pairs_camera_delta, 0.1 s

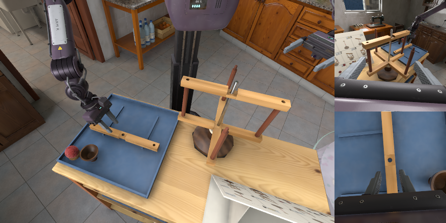R -238 61 730, 39 69 61, -34 73 -60, 40. L 467 -185 587, -88 48 -7, -43 -70 57, 110. Base. Camera 690, 1 -64 -77

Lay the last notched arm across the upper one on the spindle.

R: position x=-1 y=+8 z=+11 | L: position x=+0 y=+0 z=+0 | base forward=+0 left=+0 turn_left=+0.0
